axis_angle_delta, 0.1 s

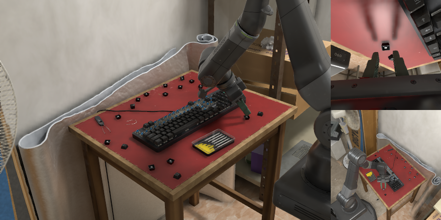R 409 -75 40, -30 -43 -85, 82 -57 0, 27. Base. Camera -246 918 710, 63 -60 -49, -71 -71 -5

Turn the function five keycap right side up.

position: 0.1 0.0 0.0; rotation: 0.98 -0.17 -0.04 0.2
base: 0.0 0.0 0.0
